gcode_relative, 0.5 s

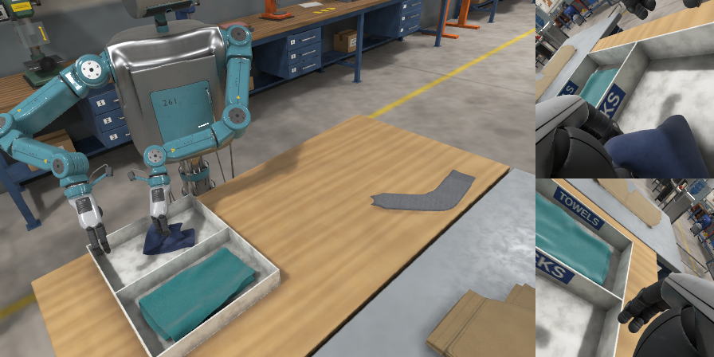R 449 -342 931, 0 0 -100, 100 0 0, 59, tips 15 10 125, 21 84 126, 4 84 125. L 402 -181 862, 0 0 -100, -98 22 0, 1, tips 13 -39 122, 22 -56 125, 5 -55 124. Base. Camera 1301 -170 1594, -77 29 -57, 41 91 -8

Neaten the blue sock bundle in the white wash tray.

T1 G91 G1 X0.0 Y0.0 Z0.0 A0.0 B0.0 C0.0 S59.8
T2 G91 G1 X-1.3 Y-6.0 Z48.4 A0.0 B0.0 C0.0 S0.0
T2 M100 (thumb) 0.0 -1.8 -0.5
T2 M100 (index) 0.2 1.4 -0.6
T2 M100 (middle) 0.1 1.0 -0.3
